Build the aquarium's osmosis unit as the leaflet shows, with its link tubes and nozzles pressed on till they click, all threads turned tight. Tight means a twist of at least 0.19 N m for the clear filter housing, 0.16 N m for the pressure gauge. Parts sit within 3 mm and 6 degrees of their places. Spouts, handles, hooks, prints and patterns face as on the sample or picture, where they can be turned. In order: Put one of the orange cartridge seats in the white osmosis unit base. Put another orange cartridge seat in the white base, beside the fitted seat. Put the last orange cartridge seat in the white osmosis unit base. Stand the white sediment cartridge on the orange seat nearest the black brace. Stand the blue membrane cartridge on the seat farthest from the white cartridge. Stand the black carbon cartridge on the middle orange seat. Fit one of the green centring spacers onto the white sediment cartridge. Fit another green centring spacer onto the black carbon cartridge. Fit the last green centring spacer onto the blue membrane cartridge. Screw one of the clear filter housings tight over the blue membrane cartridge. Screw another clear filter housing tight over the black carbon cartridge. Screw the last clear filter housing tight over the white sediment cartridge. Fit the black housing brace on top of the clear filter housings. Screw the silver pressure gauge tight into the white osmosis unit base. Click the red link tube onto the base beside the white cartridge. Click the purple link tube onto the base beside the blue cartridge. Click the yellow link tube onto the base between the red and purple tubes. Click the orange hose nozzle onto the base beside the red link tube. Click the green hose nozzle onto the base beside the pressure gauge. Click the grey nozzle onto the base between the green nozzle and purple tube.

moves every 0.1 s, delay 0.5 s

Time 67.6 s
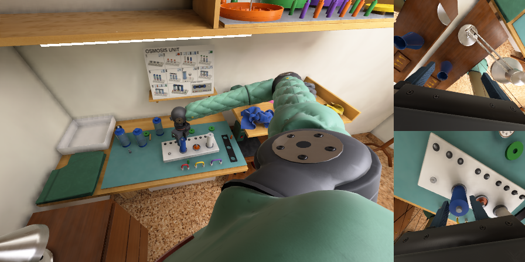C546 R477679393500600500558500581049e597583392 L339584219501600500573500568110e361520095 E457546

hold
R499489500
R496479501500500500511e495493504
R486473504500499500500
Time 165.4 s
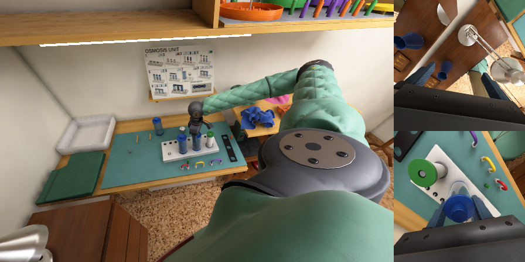C546 R498674397500600500464500407059e614568385 L338584219501600500573500568110e361520095 E457546

R500498498500556500500
R500498498500555500500
R500498498500555500500
R500498498500556500500
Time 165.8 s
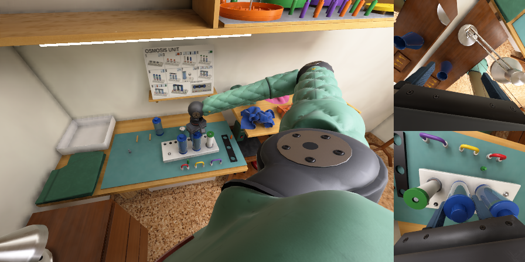C546 R499674397500600500405500468059e614570385 L339584219501600500573500568110e361520095 E457546

R500498498500556500500
R500498498500556500500e494502503
R500498498500556500500
R499498499500555500500
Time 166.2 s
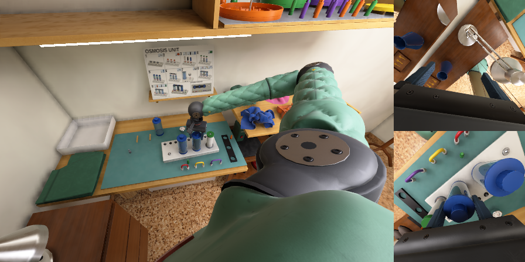C546 R499674397500600500412500547059e615570384 L339585219501600500573500568110e361520095 E457546

R499498499500555500500
R500498499500555500500
R500498499500556500500
R500498499500556500500e496502502
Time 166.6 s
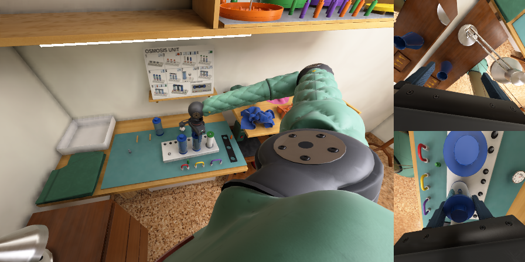C546 R499674397500600500466500594059e615570384 L339584219501600500573500568110e361520095 E457546

R500498499500555500500
R500498499500555500500
R500498499500555500500
R500498499500554500500
